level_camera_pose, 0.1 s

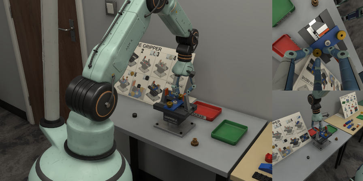R 174 631 1236, -10 99 -12, -96 -7 25, 33, tips 0 -24 147, 21 12 147, -21 13 147. Base. Camera 1562, -1 44 90, 100 3 0
R544658559490599488404493525033t500500500i500500500m500500500 B500500500

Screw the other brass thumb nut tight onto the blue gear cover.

R544659559490599488404487475033
